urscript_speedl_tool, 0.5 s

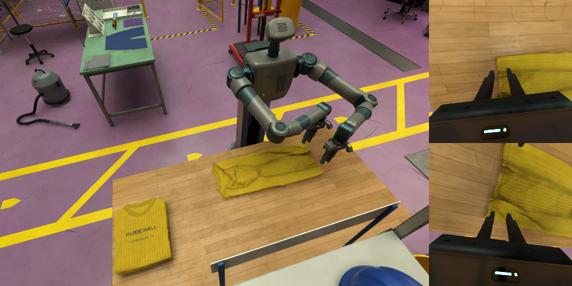R 555 1149 997, -13 99 -5, -91 -14 -38, 33. L 627 1153 835, -12 99 -5, -92 -13 -37, 36. Base. Camera 1248, -3 75 66, 100 4 0

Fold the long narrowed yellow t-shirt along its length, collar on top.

speedl(in_tool([-0.002, -0.027, 0.009, -0.01, -0.02, 0.05]), a=5) # right
rq_move(189) # right
speedl(in_tool([-0.001, 0.003, 0.008, -0.01, 0.00, 0.04]), a=5) # left
rq_move(184) # left
set_base([0.000, 0.000, 0.000])
